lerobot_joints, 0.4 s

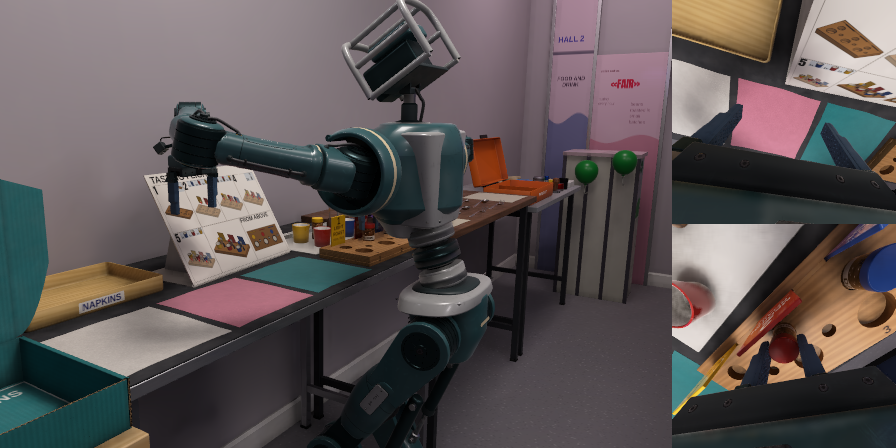R joints 104 86 -108 137 -92 86 85, 294 -314 915, 0 1 -100, -56 -83 -1, 37. L joints 110 55 -97 101 -76 98 -133, 451 268 1044, 0 0 -100, 0 -100 0, 110. Torso joints 366. Base. Camera -527 1252 1263, 51 -84 -19, -86 -52 0
{"right_j1.pos": 103.6, "right_j2.pos": 85.9, "right_j3.pos": -108.2, "right_j4.pos": 137.1, "right_j5.pos": -92.3, "right_j6.pos": 85.8, "right_j7.pos": 85.0, "right_grip.pos": 33, "left_j1.pos": 110.4, "left_j2.pos": 54.7, "left_j3.pos": -96.5, "left_j4.pos": 101.1, "left_j5.pos": -76.5, "left_j6.pos": 97.7, "left_j7.pos": -133.4, "left_grip.pos": 100, "t1.pos": 365.5, "forward.pos": 0.0, "left.pos": 0.0, "turn_left.pos": 0.0}

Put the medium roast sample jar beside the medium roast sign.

{"right_j1.pos": 103.5, "right_j2.pos": 85.9, "right_j3.pos": -108.2, "right_j4.pos": 137.1, "right_j5.pos": -92.4, "right_j6.pos": 85.7, "right_j7.pos": 85.0, "right_grip.pos": 47, "left_j1.pos": 110.4, "left_j2.pos": 54.7, "left_j3.pos": -96.5, "left_j4.pos": 101.1, "left_j5.pos": -76.4, "left_j6.pos": 97.8, "left_j7.pos": -133.4, "left_grip.pos": 100, "t1.pos": 365.4, "forward.pos": -0.2, "left.pos": -0.2, "turn_left.pos": 0.0}
